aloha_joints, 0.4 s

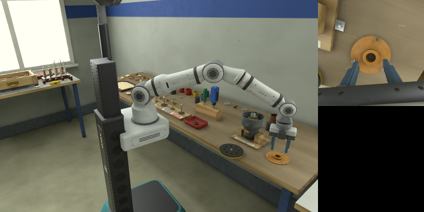R joints 48 64 56 0 59 -79, 538 -533 819, 1 0 -100, 51 -86 0, 52. Torso joints 485. Base. Camera -444 -1104 1484, 44 81 -39, 87 -49 -4
[0.841, 1.118, 0.983, 0.005, 1.035, -1.376, 0.47, 0.485, 0.000, 0.000, 0.000]

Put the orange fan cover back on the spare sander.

[0.839, 1.163, 0.976, 0.005, 0.996, -1.376, 0.47, 0.485, 0.000, 0.000, -0.001]
